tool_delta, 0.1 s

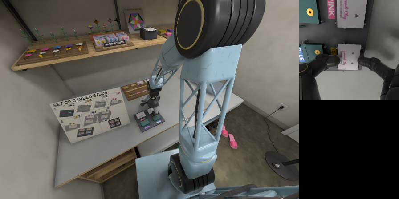R 18 687 527, -3 100 6, -47 -7 88, 38, tips 0 -32 158, 30 122 159, 0 29 160, -30 122 159. Base. Camera 1496, 0 72 69, 100 0 0

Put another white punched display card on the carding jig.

R500500500500500500503t500498500i500501499m500503499r500501499 B500500500
